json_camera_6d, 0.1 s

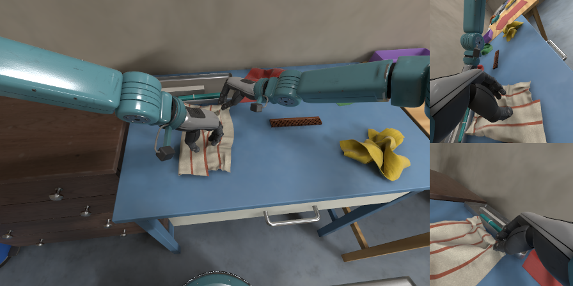R 26 -122 644, -47 47 75, -51 -84 21, 0, tips 15 41 125, 23 51 126, 4 47 125. L -25 4 512, 0 56 83, -86 43 -28, 31, tips 15 -24 124, 21 -70 125, 4 -70 125. Base. Head -6 54. Camera 1261, 0 -58 -81
{"right": {"position": [0.026, -0.122, 0.644], "rotation": [-0.725, 0.278, -0.630, -0.505, -0.837, 0.212], "gripper": 0.000, "thumb": [0.015, 0.041, 0.125], "index": [0.023, 0.051, 0.126], "middle": [0.004, 0.047, 0.125]}, "left": {"position": [-0.025, 0.004, 0.512], "rotation": [0.511, 0.715, -0.478, -0.860, 0.425, -0.283], "gripper": 0.031, "thumb": [0.015, -0.024, 0.124], "index": [0.021, -0.070, 0.125], "middle": [0.004, -0.070, 0.125]}, "base": [0.000, 0.000, 0.000], "head": [-0.100, 0.948]}

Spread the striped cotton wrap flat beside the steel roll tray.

{"right": {"position": [0.028, -0.124, 0.644], "rotation": [-0.693, 0.303, -0.654, -0.547, -0.812, 0.203], "gripper": 0.000, "thumb": [0.017, 0.060, 0.118], "index": [0.020, 0.039, 0.121], "middle": [0.005, 0.042, 0.122]}, "left": {"position": [-0.003, 0.017, 0.514], "rotation": [0.387, 0.761, -0.521, -0.922, 0.322, -0.214], "gripper": 0.032, "thumb": [0.015, -0.024, 0.124], "index": [0.021, -0.070, 0.125], "middle": [0.004, -0.071, 0.125]}, "base": [0.000, 0.000, 0.000], "head": [-0.100, 0.948]}
